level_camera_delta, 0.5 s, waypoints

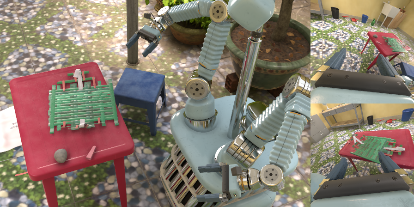R -53 1126 1519, -62 37 -70, -73 6 68, 94. L 181 1103 774, -92 36 15, 11 -13 99, 94. Camera 1832, 2 69 72, 100 -3 0

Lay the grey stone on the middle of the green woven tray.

R422507398512493495497 L500500500
